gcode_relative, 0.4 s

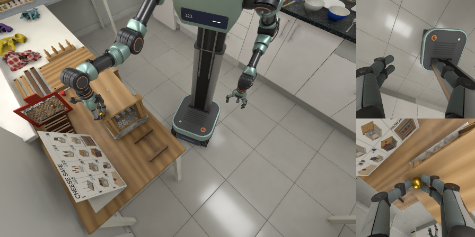R 665 -299 1041, 0 1 -100, -85 -52 0, 19, tips 0 -18 145, 12 19 147, -12 19 147. L 115 290 731, 0 0 -100, 1 -100 0, 90, tips 0 54 145, 12 -53 147, -12 -53 147. Base. Camera 919 223 1734, -46 -22 -86, -40 92 -2

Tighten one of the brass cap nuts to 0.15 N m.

T1 G91 G1 X-1.4 Y1.5 Z0.3 A0.0 B0.0 C47.3 S30.1
T1 M100 (thumb) 0.0 -4.2 0.0
T1 M100 (index) 0.0 3.1 0.2
T1 M100 (middle) 0.0 3.6 0.0
T2 G91 G1 X0.0 Y0.0 Z0.0 A0.0 B0.0 C0.0 S90.1
